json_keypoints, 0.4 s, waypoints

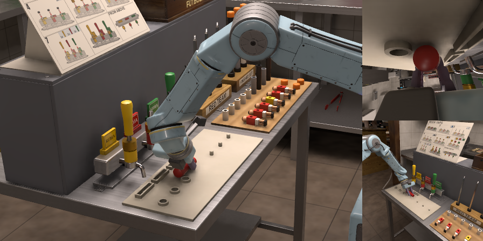R 627 21 24, -1 -60 -80, 100 -3 0, 23. Base. Camera 8 1260 741, 42 -82 -39, -89 -44 -4
{"arm": {"points": [628.8, 92.9, 120.4, 605.5, 21.6, 24.2, 648.7, 20.5, 24.3]}, "base": [0.0, 0.0, 0.000]}

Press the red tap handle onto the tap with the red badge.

{"arm": {"points": [628.8, 91.9, 137.1, 609.9, 21.5, 40.2, 644.3, 20.4, 40.4]}, "base": [0.0, -0.2, 0.000]}
